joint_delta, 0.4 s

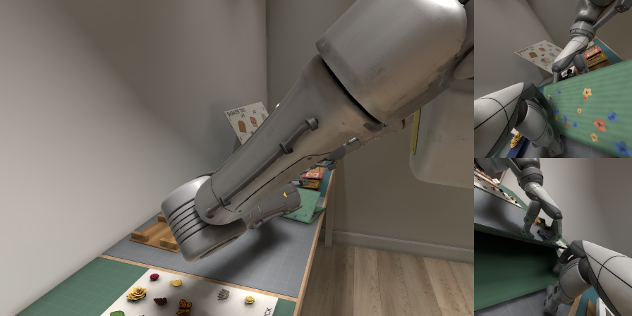R joints 9 69 -46 112 62 -12 -8, 529 -336 9, 22 21 -95, 69 65 31, 14, tips 16 29 122, 18 72 123, 7 47 80, -11 44 71. L joints 49 10 -86 87 -4 -46 71, 534 -230 26, 22 -23 -95, -65 69 -31, 14, tips 16 -29 122, 18 -72 122, 7 -47 80, -11 -43 71. Torso joints 785. Camera 97 541 426, 55 -79 -27, -83 -56 -4

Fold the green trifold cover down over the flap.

R501500499499501501499502t500499500i500501500m500500500r500500500 L492493498479494513500501t500500500i500498503m500499500r500500500
